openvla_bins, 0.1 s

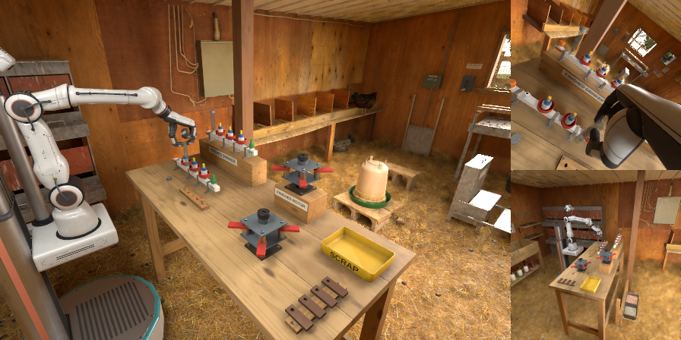R -345 -118 1318, 4 90 43, 78 -29 56, 4, tips 24 48 154, 25 83 157, 9 64 89, -14 61 80, -31 59 73. Base. Camera 1522, 0 -91 -41

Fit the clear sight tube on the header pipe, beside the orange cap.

119 118 141 128 128 128 0 128 128 128 128 128 128 128 128 128 128 128 128 128 128 128 128 128 128
